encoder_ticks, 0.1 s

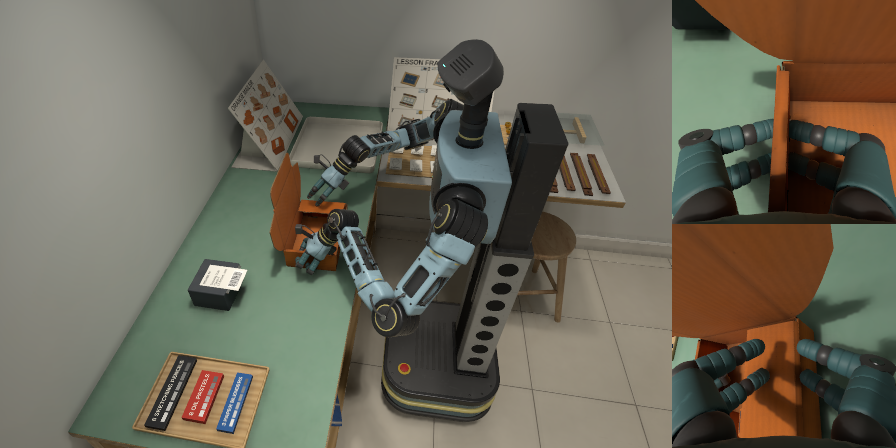R joints 26 45 -41 127 36 -67 158, 492 -99 84, 60 39 -70, 0 -87 -48, 29, tips 19 -25 117, 19 20 115, -19 24 117, -19 -23 120. L joints 26 30 -50 118 7 -91 144, 494 123 18, 60 8 -80, 4 -100 -7, 3, tips 19 9 106, 19 -10 107, -19 -10 108, -19 9 107. Torso joints 626. Base. Camera 212 992 1027, 14 -72 -68, -99 -16 -3
2344,2558,1585,3494,2452,1287,3841,29,19,-25,117,19,20,115,-19,24,117,-19,-23,120,2344,2386,1480,3390,2129,1009,3691,3,19,9,106,19,-10,107,-19,-10,108,-19,9,107,626,0,0,2048

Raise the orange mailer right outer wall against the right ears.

2345,2554,1584,3492,2450,1285,3841,52,19,-35,117,19,35,118,-19,37,118,-19,-38,117,2337,2392,1470,3385,2111,1031,3699,0,19,0,99,19,6,92,-19,6,93,-19,-5,93,625,0,0,2048
